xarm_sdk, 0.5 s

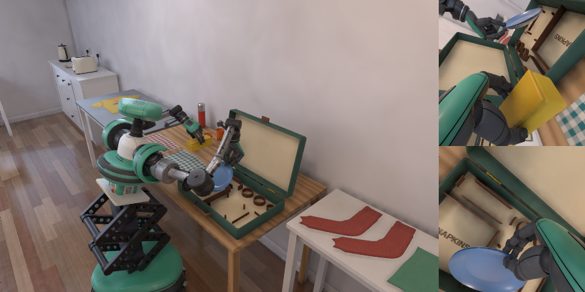R 403 -390 195, -56 0 -83, 83 1 -56, 1, tips 15 40 124, 24 55 125, 6 56 124, -10 43 56, -22 42 51. L 464 -59 184, 39 -18 -90, 4 98 -18, 55, tips 16 -11 125, 25 -81 126, 6 -82 126, -10 -43 56, -22 -42 51. Base. Camera -434 -1354 973, 56 69 -47, 77 -64 -1
right.set_servo_cartesian([403.3, -389.6, 195.4, -145.8, -0.4, 90.2])
right.set_gripper_position(5)
right.move_thumb(15.3, 39.6, 123.5)
right.move_index(24.0, 54.6, 124.5)
right.move_middle(6.4, 55.8, 123.5)
right.move_ring(-10.0, 43.2, 55.9)
right.move_little(-21.7, 41.7, 50.9)
left.set_servo_cartesian([463.6, -59.3, 183.6, -168.9, 22.9, -178.2])
left.set_gripper_position(490)
left.move_thumb(15.8, -11.4, 124.6)
left.move_index(24.6, -81.1, 125.7)
left.move_middle(6.4, -82.3, 125.5)
left.move_ring(-10.0, -43.2, 56.0)
left.move_little(-21.8, -41.7, 50.7)
base.move(0.0, 0.0, 0.0)

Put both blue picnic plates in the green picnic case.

right.set_servo_cartesian([402.9, -390.3, 196.1, -145.6, -0.5, 90.2])
right.set_gripper_position(0)
right.move_thumb(18.2, 65.4, 110.7)
right.move_index(21.4, 44.0, 120.2)
right.move_middle(5.2, 46.4, 118.8)
right.move_ring(-10.2, 42.9, 55.7)
right.move_little(-21.1, 40.9, 51.7)
left.set_servo_cartesian([463.0, -59.8, 184.4, -168.9, 22.9, -178.2])
left.set_gripper_position(360)
left.move_thumb(16.2, -35.6, 120.5)
left.move_index(23.7, -70.2, 124.7)
left.move_middle(6.0, -69.7, 123.1)
left.move_ring(-10.2, -43.1, 55.8)
left.move_little(-21.4, -41.7, 50.6)
base.move(-5.6, -21.4, 0.0)
